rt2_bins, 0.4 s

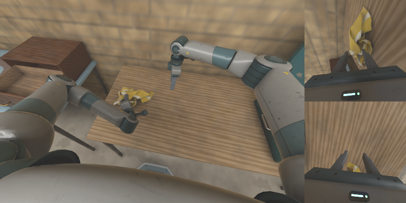R 671 -23 149, 0 0 -100, -100 -9 0, 61. L 535 245 89, 81 34 -47, -36 -34 -87, 56. Base. Head 10 55. Camera 127 14 707, 56 10 -82, 17 -98 0

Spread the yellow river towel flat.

0 128 128 128 128 128 128 133 138 130 120 127 126 128 143 128 128 128 128 128
